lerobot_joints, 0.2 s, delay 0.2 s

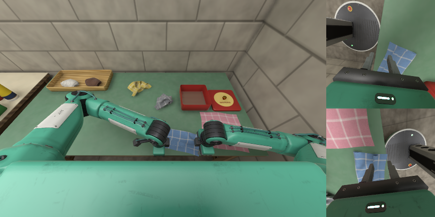R joints 39 52 -74 144 50 -98 -5, 292 -192 71, 1 -1 -100, -100 0 -1, 41. L joints 66 19 -99 133 62 -93 25, 285 17 84, 0 0 -100, 100 0 0, 41. Torso joints 680. Base. Head 0 54. Camera 127 -1 661, 58 0 -81, 0 -100 0
{"right_j1.pos": 38.7, "right_j2.pos": 52.3, "right_j3.pos": -74.0, "right_j4.pos": 144.2, "right_j5.pos": 50.5, "right_j6.pos": -98.5, "right_j7.pos": -5.5, "right_grip.pos": 37, "left_j1.pos": 66.3, "left_j2.pos": 18.8, "left_j3.pos": -99.3, "left_j4.pos": 132.6, "left_j5.pos": 62.1, "left_j6.pos": -93.4, "left_j7.pos": 25.0, "left_grip.pos": 37, "t1.pos": 680.5, "forward.pos": 0.0, "left.pos": 0.0, "turn_left.pos": 0.0, "pan.pos": 0.1, "tilt.pos": 54.3}

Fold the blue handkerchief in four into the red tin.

{"right_j1.pos": 38.8, "right_j2.pos": 52.4, "right_j3.pos": -73.3, "right_j4.pos": 142.7, "right_j5.pos": 51.0, "right_j6.pos": -97.8, "right_j7.pos": -5.4, "right_grip.pos": 37, "left_j1.pos": 67.0, "left_j2.pos": 19.4, "left_j3.pos": -99.1, "left_j4.pos": 130.5, "left_j5.pos": 62.7, "left_j6.pos": -92.1, "left_j7.pos": 21.0, "left_grip.pos": 37, "t1.pos": 680.5, "forward.pos": 0.0, "left.pos": 0.2, "turn_left.pos": 0.0, "pan.pos": 0.2, "tilt.pos": 54.3}
